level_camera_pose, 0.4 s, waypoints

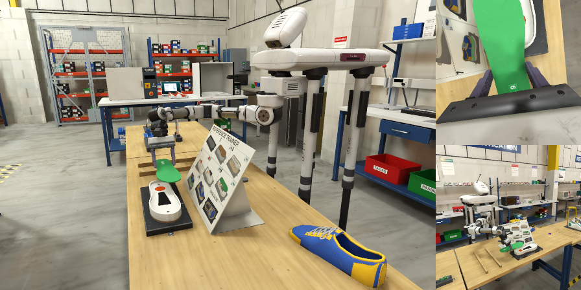R -239 410 1117, 15 91 -38, -94 1 -34, 70. Base. Camera 513, 0 28 96, 100 1 0
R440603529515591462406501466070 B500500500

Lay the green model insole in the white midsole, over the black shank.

R443604503514592462406500465061
